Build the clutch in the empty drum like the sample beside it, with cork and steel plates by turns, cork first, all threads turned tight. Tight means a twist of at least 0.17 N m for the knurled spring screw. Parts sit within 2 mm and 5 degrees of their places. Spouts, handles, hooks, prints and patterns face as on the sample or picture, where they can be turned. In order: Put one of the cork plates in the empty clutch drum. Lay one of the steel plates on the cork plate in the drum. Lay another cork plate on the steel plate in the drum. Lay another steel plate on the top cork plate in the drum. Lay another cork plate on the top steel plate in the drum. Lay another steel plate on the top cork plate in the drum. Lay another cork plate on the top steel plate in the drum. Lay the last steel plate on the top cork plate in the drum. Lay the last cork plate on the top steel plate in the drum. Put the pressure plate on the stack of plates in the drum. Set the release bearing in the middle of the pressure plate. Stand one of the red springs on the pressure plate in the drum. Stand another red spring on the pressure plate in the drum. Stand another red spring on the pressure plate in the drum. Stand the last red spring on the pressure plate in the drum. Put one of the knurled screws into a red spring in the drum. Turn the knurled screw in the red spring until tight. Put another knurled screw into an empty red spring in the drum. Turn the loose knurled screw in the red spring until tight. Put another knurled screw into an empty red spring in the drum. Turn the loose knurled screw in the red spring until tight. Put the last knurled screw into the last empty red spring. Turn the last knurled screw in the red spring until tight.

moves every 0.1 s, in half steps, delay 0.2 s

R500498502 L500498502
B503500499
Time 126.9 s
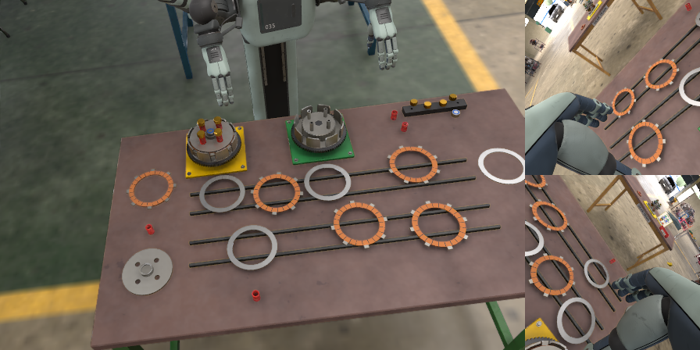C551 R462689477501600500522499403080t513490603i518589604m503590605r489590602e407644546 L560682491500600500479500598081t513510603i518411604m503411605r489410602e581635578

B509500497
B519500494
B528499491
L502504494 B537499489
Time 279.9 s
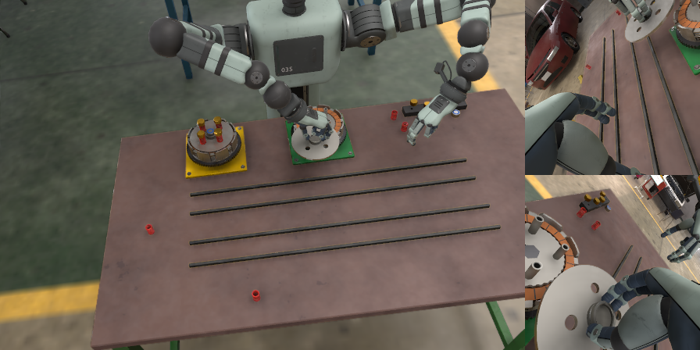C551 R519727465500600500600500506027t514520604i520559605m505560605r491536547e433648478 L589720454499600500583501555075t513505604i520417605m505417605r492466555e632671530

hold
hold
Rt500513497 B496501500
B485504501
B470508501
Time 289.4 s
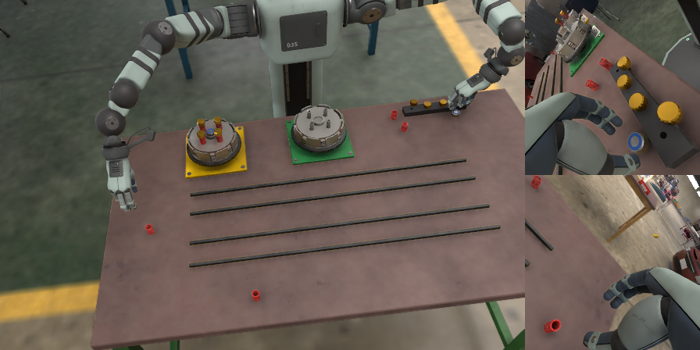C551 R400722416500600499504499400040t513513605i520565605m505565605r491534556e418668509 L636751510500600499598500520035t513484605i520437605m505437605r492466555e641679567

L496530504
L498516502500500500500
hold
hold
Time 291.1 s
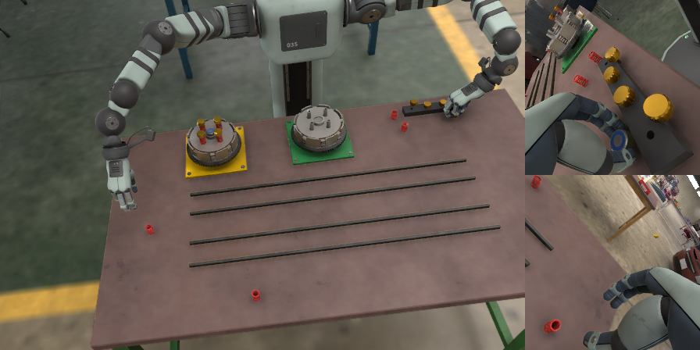C551 R400722416500600499504499400040t513513605i520565605m505565605r491534556e418668509 L634759510500600500598500520020t513477604i520444605m505444605r492466555e641683567

Li499506498
Lm500506498r500500498
Lr500500498
L500494502r500500498
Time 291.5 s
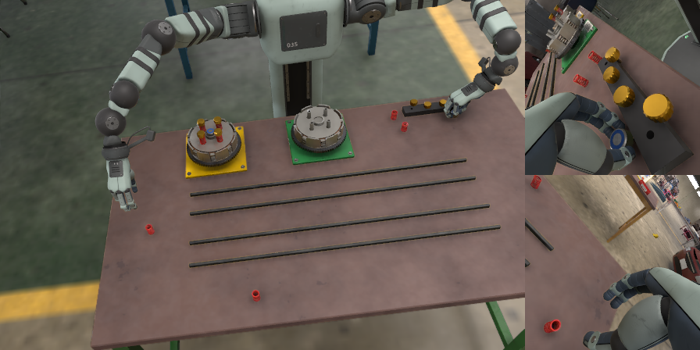C551 R400722416500600499504499400040t513513605i520565605m505565605r491534556e418668509 L634759510500600500598500520019t513476604i519444605m505444605r492466552e641683567

L500478502
L496460502r500500498
L480444501
L462434498500502500500e500496510
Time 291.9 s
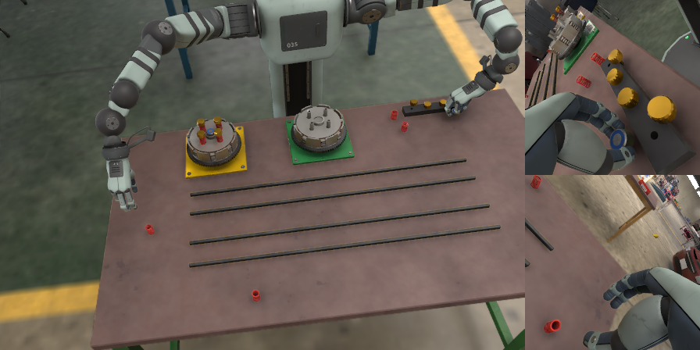C551 R400722416500600500504500400040t513513605i520565605m505565605r491534556e418668509 L634756510500600500598500520019t513476604i519445605m505444605r492466550e641682567

L434436493r500499499e502514508
L412444490500502500500e502520508
L402454490500504502500e502516498
L396462490r500499499e498502490
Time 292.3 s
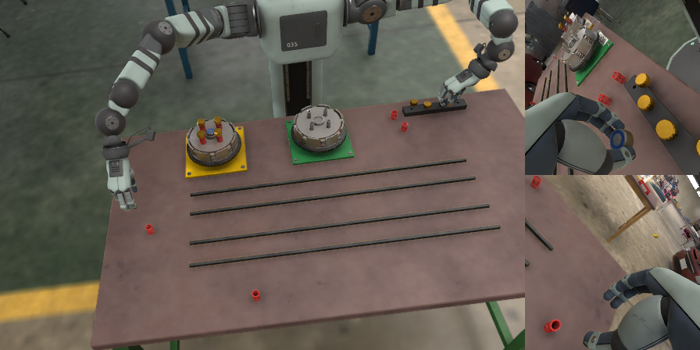C551 R400722416500600499504499400040t513513605i520565605m505565605r491534556e418668509 L624743509500600500598500519019t513476604i519445605m505444605r492465548e642683570

L394470489500502502500e497488486
L392472487500502500500e495472478
L392476487500504502500
L391480485
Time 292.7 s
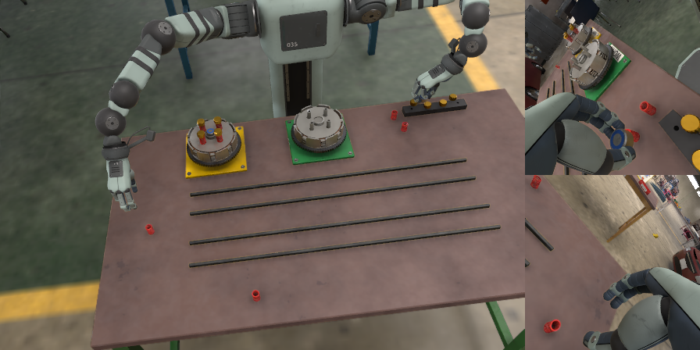C551 R400722416500600499504499400040t513513605i520565605m505565605r491534556e418668508 L598734505501600500599499516019t513476604i519445605m505444605r492464547e641683568

R502498502 L391482485500502502500
L391486485500502502500
L391488485500504502500
L389488485
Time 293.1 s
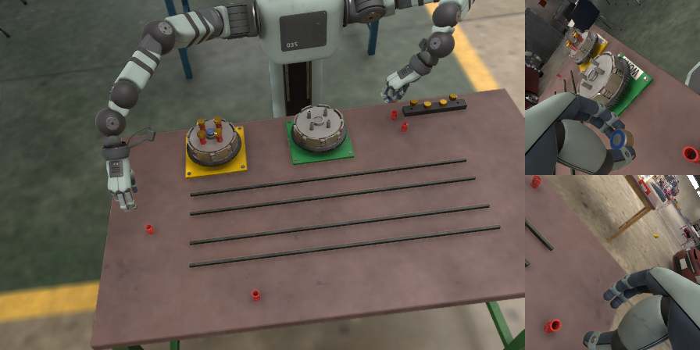C551 R400722416500600499504499400040t513513605i520565605m505565605r491534556e418668508 L578731502501600500599499514019t513476604i519445605m505444605r492464547e639674561

L389490485498502502500
R500498504 L389494485498504504500
L391496485
L393500485500502502500
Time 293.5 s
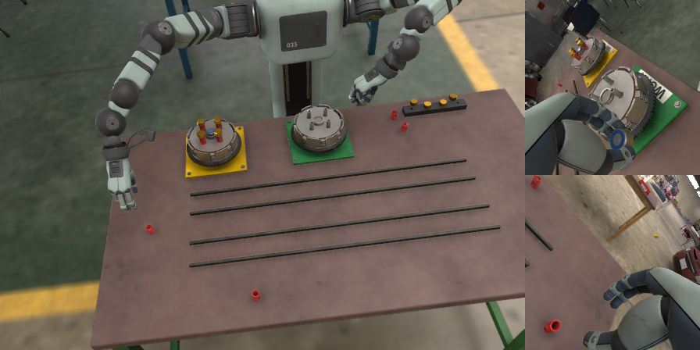C551 R400722416500600499504499400040t513513605i520565605m505565605r491534556e418668509 L554729499500600500599500512019t513476604i519445605m505444605r492464547e630662547

L401504486500504502500
L412508488
L436514493
L462518496
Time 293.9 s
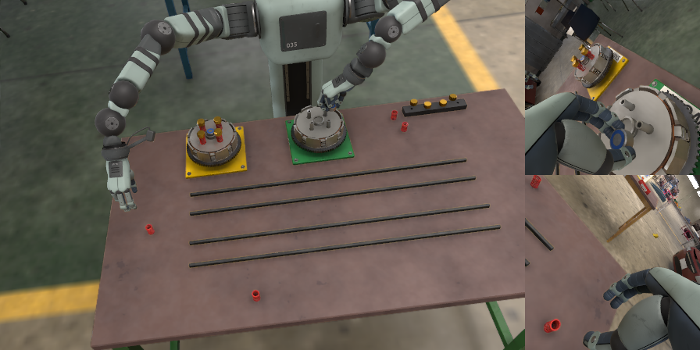C551 R400722416500600500503500400040t513513605i520565605m505565605r491534556e418668509 L531729496499600500600501509019t513476604i519445605m505444605r492464547e615655530

L484512499
hold
hold
hold
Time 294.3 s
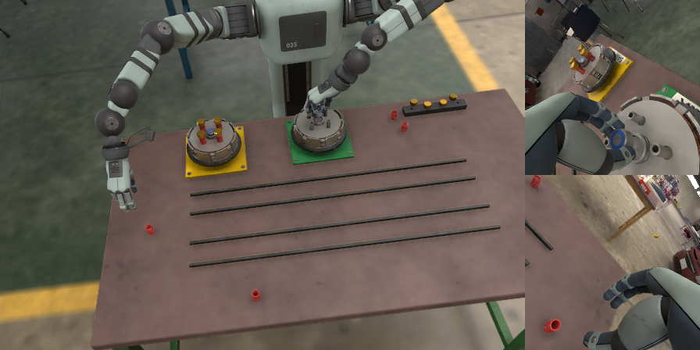C551 R400722416500600500504500400040t513513605i520565605m505565605r491534556e418667509 L523732495499600500600501509019t513476604i519445605m505444605r492464547e607654523

L502500502t499489497
hold
L504500502
L506500502
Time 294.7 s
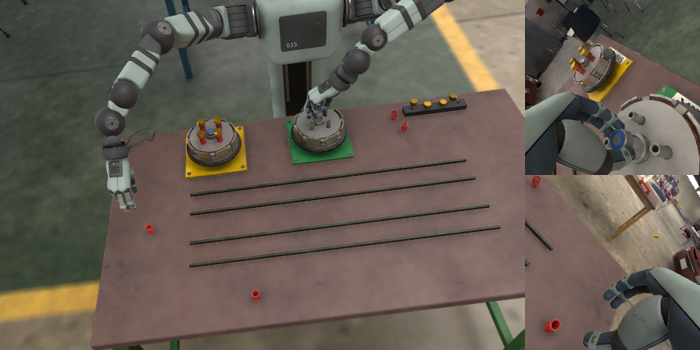C551 R400722416500600500504499400040t513513605i520565605m505565605r491534556e418668509 L523732495498600500600502509019t513476604i519445605m505444605r492464547e607654523

hold
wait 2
L502500502
L502504502
L502508502
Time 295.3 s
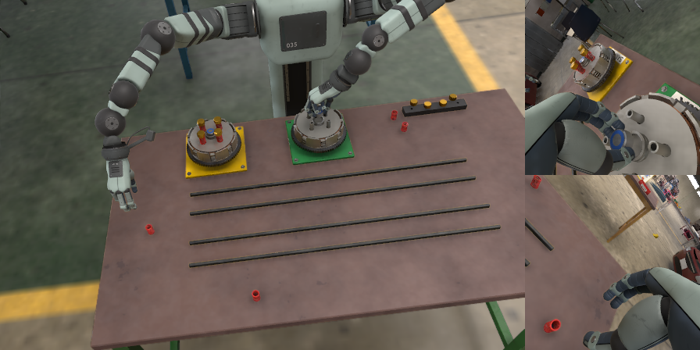C551 R400722416500600500504500400040t513513605i520565605m505565605r491534556e418668509 L524732495498600500600502509019t512476604i519445605m505444605r492464547e607655523

L500510502
L500510502
L502508500
L502508500t501489497i500505499
